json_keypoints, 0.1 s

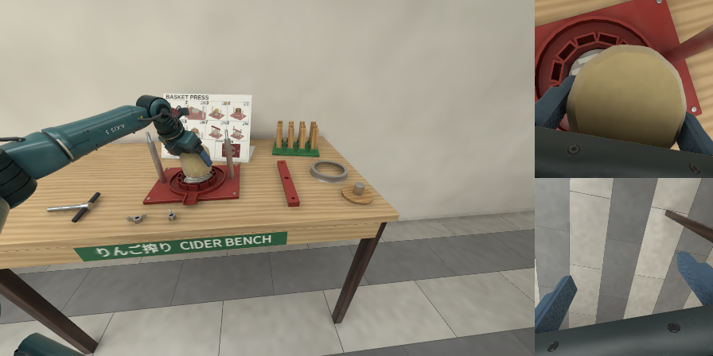R 365 -323 248, 0 -1 -100, 71 71 -1, 110. L 615 416 116, 46 -8 -89, -15 -99 1, 94. Base. Head 16 32. Camera 116 25 412, 81 23 -53, 27 -96 0
{"right": {"points": [365.1, -322.0, 368.1, 319.0, -369.1, 248.6, 411.0, -277.3, 247.7]}, "left": {"points": [560.5, 425.3, 221.9, 606.5, 359.6, 116.0, 624.1, 472.2, 115.1]}, "base": [0.0, 0.0, 0.000], "head": [0.276, 0.561]}

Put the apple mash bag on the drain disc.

{"right": {"points": [364.7, -322.0, 368.6, 318.8, -369.2, 249.0, 410.7, -277.3, 248.1]}, "left": {"points": [579.8, 450.7, 216.3, 627.7, 388.8, 110.6, 643.6, 495.2, 110.3]}}
